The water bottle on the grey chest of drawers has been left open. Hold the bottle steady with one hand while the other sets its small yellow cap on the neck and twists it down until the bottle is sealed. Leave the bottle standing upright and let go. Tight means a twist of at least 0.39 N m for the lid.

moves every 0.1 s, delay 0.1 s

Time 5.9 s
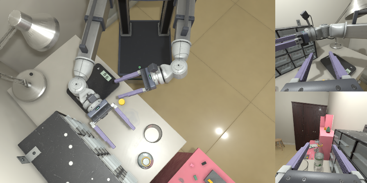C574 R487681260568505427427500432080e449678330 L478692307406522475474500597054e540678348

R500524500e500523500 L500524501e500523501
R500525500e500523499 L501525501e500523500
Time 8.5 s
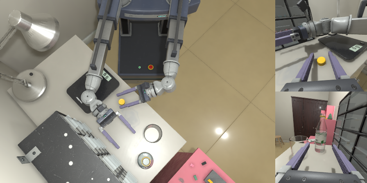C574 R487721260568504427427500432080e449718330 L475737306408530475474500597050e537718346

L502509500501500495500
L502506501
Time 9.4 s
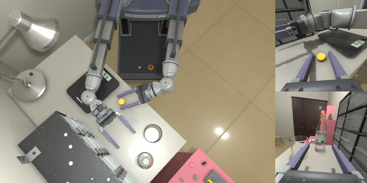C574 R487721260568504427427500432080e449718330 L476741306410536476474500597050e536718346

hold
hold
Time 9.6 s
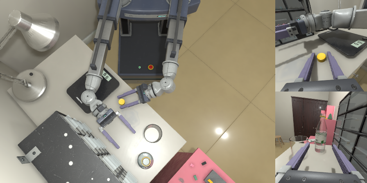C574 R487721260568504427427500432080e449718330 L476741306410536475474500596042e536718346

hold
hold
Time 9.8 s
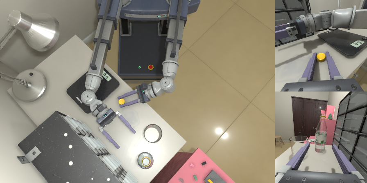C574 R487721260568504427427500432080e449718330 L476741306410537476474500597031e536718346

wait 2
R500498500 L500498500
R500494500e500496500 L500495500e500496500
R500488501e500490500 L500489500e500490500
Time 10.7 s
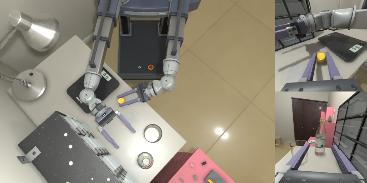C574 R487713260568503427427500432080e449712330 L476734306410536476474500597030e536712346

R500469501e500477500 L500469500e501477501
R500472501e500477500 L500472500e500477500
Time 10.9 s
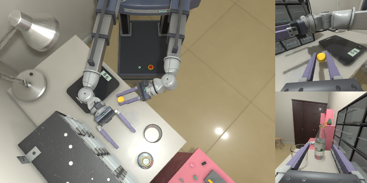C574 R487707260568502427427500432080e449707330 L476728306410535476474500597030e536707346

R500473500e500477500 L500473500e500477501
R500473500e500477500 L500473501e500477501
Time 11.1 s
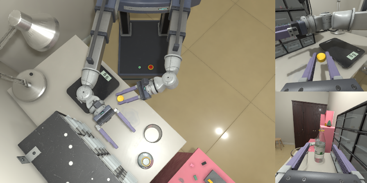C574 R487702260568502427427500432080e449702331 L476723306410535476474500597030e537702346

R500473501e500477500 L500473501e500477501
R501472501e500477500 L501472501e500477501
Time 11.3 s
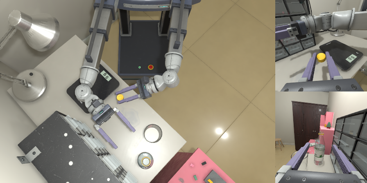C574 R487697260568502427427500432080e449697330 L476718306409535476474500597030e537697346

R501472501e500476500 L501472501e500476501
R501473501e500477500 L501474501e500477501
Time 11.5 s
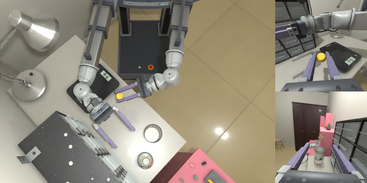C574 R487692260568502427427500432080e449692331 L476713306409535476474500597030e537692346

R500473501e500477500 L500473500e500477500
R500473501e500477500 L500473500e500477500
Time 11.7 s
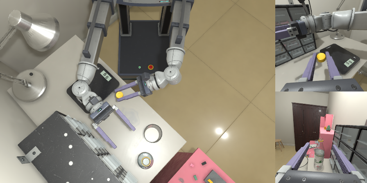C574 R488687260568502427427500432080e449687331 L476708306410535476474500597030e537687346

R500472500e500477500 L500472501e500477501
R500473500e500477500 L500473501e500477501
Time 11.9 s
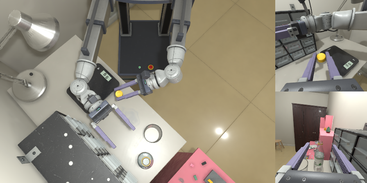C574 R487682260568502427427500432080e449682331 L476703306410535476474500597030e537682346

R500473501e500476500 L500473501e500476501
R500474501e500476500 L500474500e500476500
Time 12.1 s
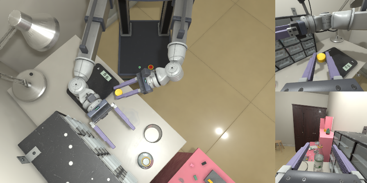C574 R487677260568502427427500432080e449677330 L476698306410535476474500597030e537677346

R501477501e500477500 L501477501e499477500
R501483500e500481500 L501483501e499481500
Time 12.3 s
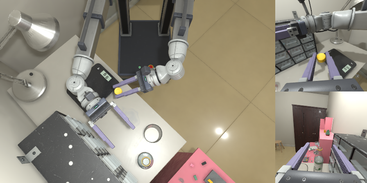C574 R487672260568502427427500432080e449672331 L476693306410535476474500597030e536672346

R501490501e500489500 L500490501e499489500
R500496501
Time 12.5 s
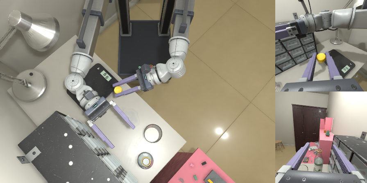C574 R487670260568503427427500432080e449667330 L476690306410536476474500597030e536667346

hold
hold
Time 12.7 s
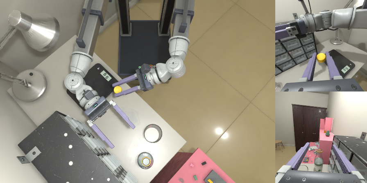C574 R487669260568504427427500432080e449667331 L476690306410537476474500597030e536667346

hold
R501499503501501499500 L507503488499495498500
R501500505503502497500 L515508473498489495500
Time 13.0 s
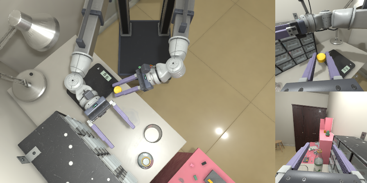C574 R487669260568503427427500432080e449667331 L476690306410537476474500597030e536667346

R502502507505503497500 L525510456496483493500
R501505508507504497500 L532508445495478493500
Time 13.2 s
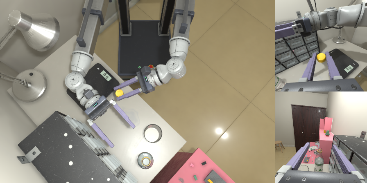C574 R487669261567504426426503433080e449667332 L479691301413539469467502595030e537667345

R501509508508505498500 L538503439495474495500
R500512507508505500500 L540496437495472498500
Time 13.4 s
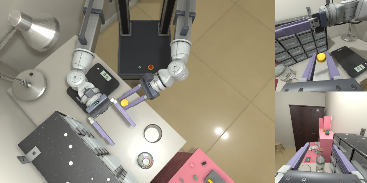C574 R488670262566505425425506434080e451667334 L483693293418542460458506591030e538667342

R500517504508504503500 L540487438495471503500
R500521500509503506500 L539480439495471508500
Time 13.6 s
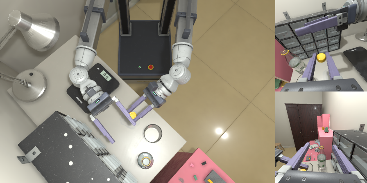C574 R488673264563510423422511438080e452667337 L493693277431542440439511578030e539667339

R501528494510502510500 L538475440495472513500
R504534490510500514500 L535474440495474515500
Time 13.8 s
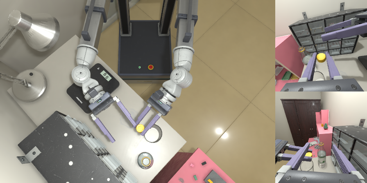C574 R488677264561517422421512441080e453667337 L501690264443537427424510564030e540667335

R508537486511496516500 L527478445496479513500
R511538484511493517500 L518483451496484510500
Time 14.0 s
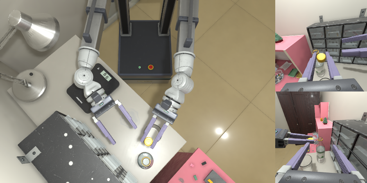C574 R488684262558527424419509442080e455667334 L508685252454529416413503549030e540667329

R512535484511492516500 L510489458497489505500
R512529487509493513500 L505495466498493500500
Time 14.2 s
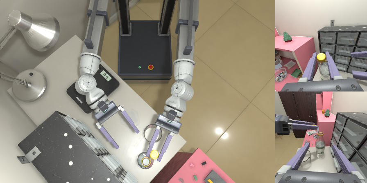C574 R490692258558540429421504438080e457667328 L512682241462524411408497539030e539667322

R511520491507494509500 L502498477499496498500
R508512495505496506500 L501499486499498498500
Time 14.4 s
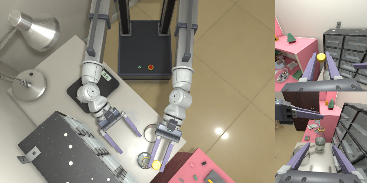C574 R492697256557548434424501435080e459667321 L513681235466522409406497534030e537667316

R504505499 L500499494
R501501501 L500499499500500499500
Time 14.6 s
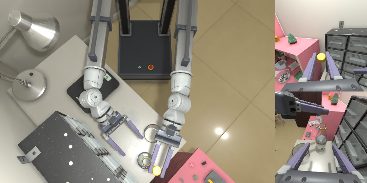C574 R494701254557554438426500432080e461667317 L514681231468522408405499532030e537667313

hold
hold
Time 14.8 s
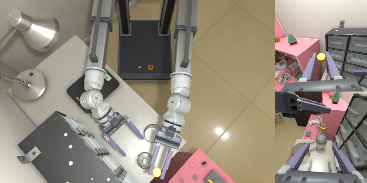C574 R495702254557556439427500432080e461667317 L514681230469522408405500532030e536667312

hold
R504502496501500501500
R507506491503500503500
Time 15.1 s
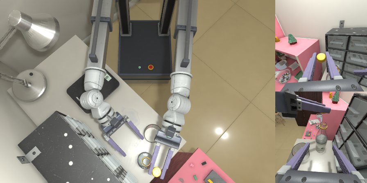C574 R495702254557556439427500432080e461667317 L514681230469522408405500532030e536667313

R512511486505500504500
R515513484506500506500
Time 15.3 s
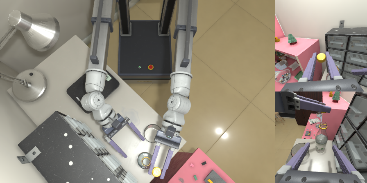C574 R496703252556558440427500432080e463667314 L514681230469522408405500532030e536667313

R517515483507500507500
R518515483507500507500
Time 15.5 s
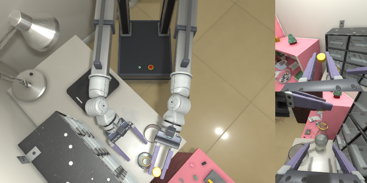C574 R499706248553563443427500432080e467667309 L514681230469523408405500532030e536667313

R517513483507500506500
R516510485506500505500
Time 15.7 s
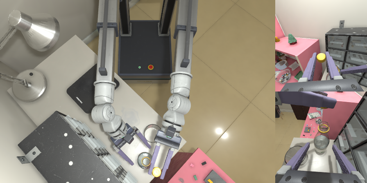C574 R503710245550568446427500432080e471667303 L514681230469523408405500532030e536667313

R511505488
R508501493
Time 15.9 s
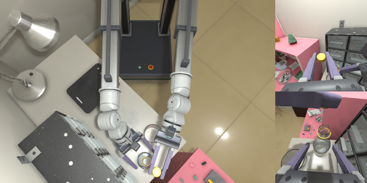C574 R505712242548571449427500432080e476667298 L514681230469523408405500532030e536667313

R504499497
hold
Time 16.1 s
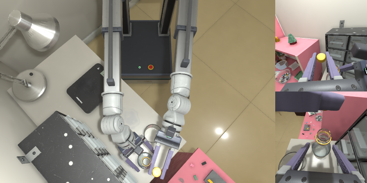C574 R507713239547573450427500432080e478667295 L514681230469523408405500532030e536667313

hold
R500498501500500500467
hold
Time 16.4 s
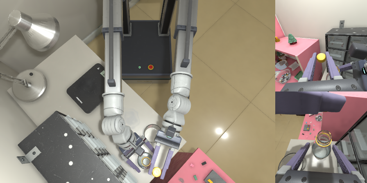C574 R508713239547573450427500432080e478667295 L514681230469523408405500532030e536667313

hold
hold
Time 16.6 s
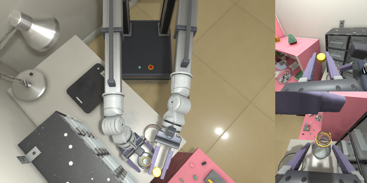C574 R508713239547573450427500432074e478667295 L514681230469523408405500532030e536667313

hold
hold
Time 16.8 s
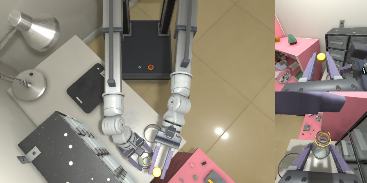C574 R508713239547573450427500432062e478667295 L514681230469523408405500532030e536667313

hold
hold
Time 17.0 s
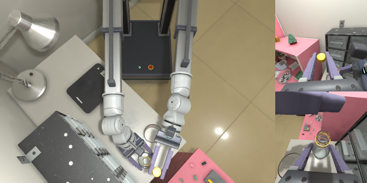C574 R508713239547573450427500432058e478667295 L514681230469523408405500532030e536667313

hold
hold
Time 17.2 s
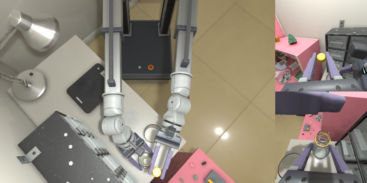C574 R508713239547573450427500432058e478667295 L514681230469523408405500532030e536667313

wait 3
R499498502
hold
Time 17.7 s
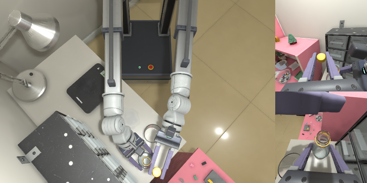C574 R508713239547573450427500432058e478667295 L514681230469523408405500532030e536667313

hold
hold
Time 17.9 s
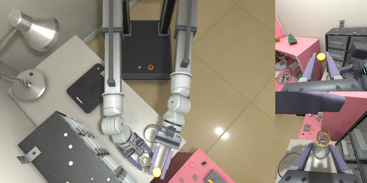C574 R508713239547573450427501432058e478667295 L514681230469523408405500532030e536667313

L495498506500502500500
L490499512500503500500
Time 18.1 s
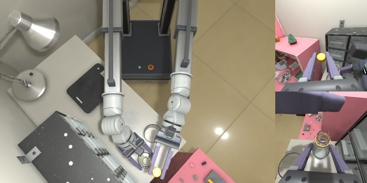C574 R508713239547573450427501432058e478667295 L514681230469523408405500532030e536667313

L484503517502504499500
L482507520504505499500
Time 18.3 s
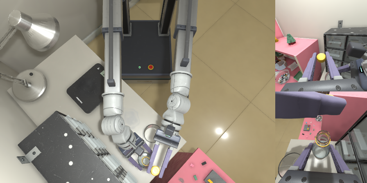C574 R508713239547573450427501432058e478667295 L512681232467523408406500534030e536667314

L484509517505505498500
L489509512504504498500
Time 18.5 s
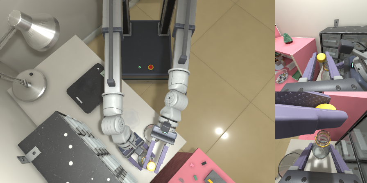C574 R508713239547573450427501432058e478667295 L508683235464525410407500537030e534667316

L494506506503502498500
L498502503
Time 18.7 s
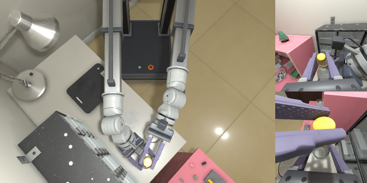C574 R508713239547573450427501432058e478667295 L506685238462529412408500540030e533667318

hold
hold
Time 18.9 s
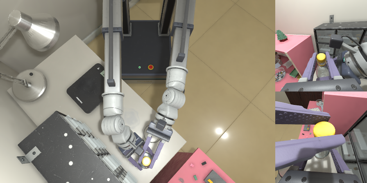C574 R508713239547573450427501432058e478667295 L505686238462530413408500540030e533667318

hold
L500501501501500500500
L500503501502500499500
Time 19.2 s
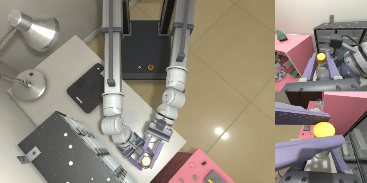C574 R508713239547573450427501432058e478667295 L505686238462530413408500540030e533667318

L500503501502500499500
L500503501502500499500
